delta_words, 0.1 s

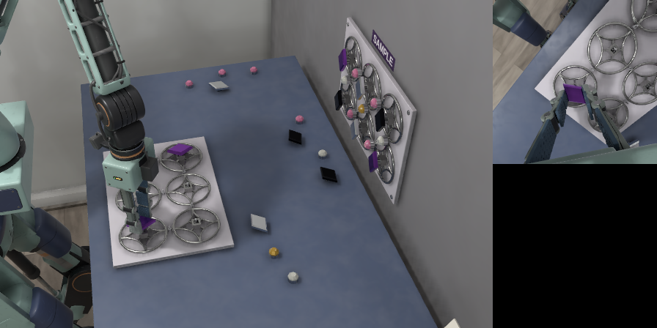R -229 943 881, 0 100 0, 33 0 94, 31. Base. Camera 1010, -1 67 74, 100 1 0

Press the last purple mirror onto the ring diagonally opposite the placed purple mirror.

R down 5 close 10 B500500500
